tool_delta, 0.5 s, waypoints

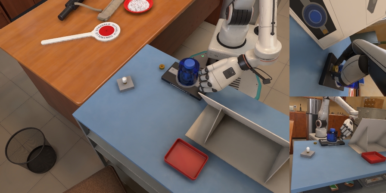R 223 875 654, -38 80 46, -78 -1 -63, 10, tips 22 44 176, 22 88 178, 9 63 90, -14 60 80, -31 59 72. Base. Camera 926, -5 82 56, 100 5 0

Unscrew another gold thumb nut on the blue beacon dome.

R499497500477502469490t500512497i502485496m500500500r499501500l501500500 B500500500
